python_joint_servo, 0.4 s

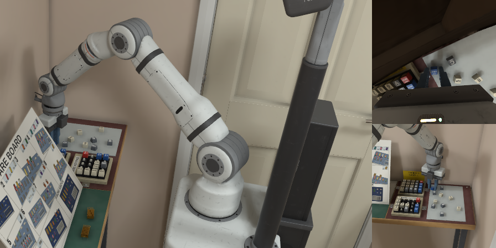R joints 24 50 87 0 44 -10, 619 -250 16, 0 0 -100, -24 -97 0, 24. Torso joints 535. Base. Camera 120 1109 977, 4 -86 -51, -98 -12 13
arm.servo_j([0.421, 0.867, 1.510, 0.001, 0.766, -0.178])
arm.gripper.move(0.024)
torso.move(0.535)
base.move(0.000, 0.000, 0.000)

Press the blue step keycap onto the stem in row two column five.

arm.servo_j([0.421, 0.869, 1.508, 0.001, 0.765, -0.178])
arm.gripper.move(0.000)
